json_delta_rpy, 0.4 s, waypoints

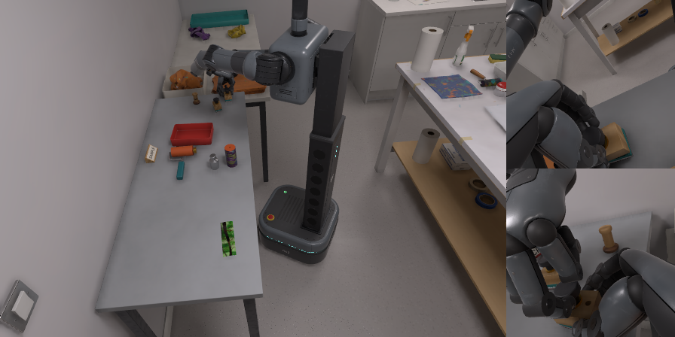R 538 -152 908, -50 65 -57, 79 61 0, 34, tips 17 17 124, 25 67 125, 6 67 124, -14 43 56. L 520 -138 948, 1 0 -100, 70 72 0, 24, tips 17 -25 123, 25 -65 124, 6 -66 125, -14 -43 57. Base. Camera -394 1221 1873, 36 -62 -69, -89 -45 -6

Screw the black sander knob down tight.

{"right": {"position": {"x": 0.0, "y": -0.1, "z": -3.1}, "rotation": {"roll": -0.1, "pitch": 0.0, "yaw": 0.0}, "grip": 0.20, "thumb": {"thumb_x": 1.4, "thumb_y": 31.0, "thumb_z": -8.0}, "index": {"index_x": -0.9, "index_y": -16.1, "index_z": -5.0}, "middle": {"middle_x": 0.0, "middle_y": -12.9, "middle_z": -5.0}, "ring": {"ring_x": 0.2, "ring_y": 0.1, "ring_z": 0.0}}, "left": {"position": {"x": 1.1, "y": 0.4, "z": -0.3}, "rotation": {"roll": 0.1, "pitch": 0.1, "yaw": -0.7}, "grip": 0.09, "thumb": {"thumb_x": 3.0, "thumb_y": -23.1, "thumb_z": -7.0}, "index": {"index_x": -1.0, "index_y": 9.9, "index_z": -3.0}, "middle": {"middle_x": 0.0, "middle_y": 11.9, "middle_z": -5.0}, "ring": {"ring_x": 0.1, "ring_y": 0.0, "ring_z": -0.1}}}
